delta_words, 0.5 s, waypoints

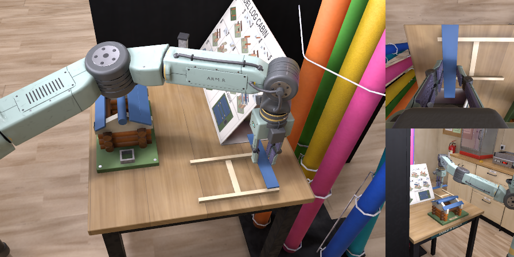R 202 698 571, 2 100 0, -98 2 -18, 29. Base. Camera 773, 2 73 69, 100 -3 0

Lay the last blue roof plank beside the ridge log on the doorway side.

R left 75 up 87 away 24 tipaway 1 tipright 5 close 29
